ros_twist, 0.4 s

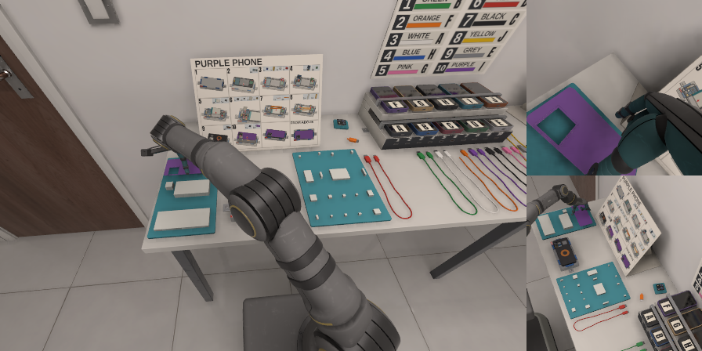R 565 341 42, 0 0 -100, 100 0 0, 58, tips 13 -9 104, 13 86 105, 5 37 62. Base. Head -5 48. Camera 18 153 556, 67 -6 -74, -9 -100 0

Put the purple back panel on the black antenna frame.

twist: {linear: {x: -0.001, y: -0.002, z: -0.016}, angular: {x: 0.00, y: 0.00, z: 0.00}}
gripper: {position: 0.059}
thumb: {thumb_x: 0.000, thumb_y: 0.000, thumb_z: 0.000}
index: {index_x: 0.000, index_y: 0.000, index_z: 0.000}
middle: {middle_x: 0.000, middle_y: 0.000, middle_z: 0.000}
cmd_vel: {linear: {x: 0.000, y: 0.000}, angular: {z: 0.000}}
head: {pan: 0.00, tilt: 0.00}
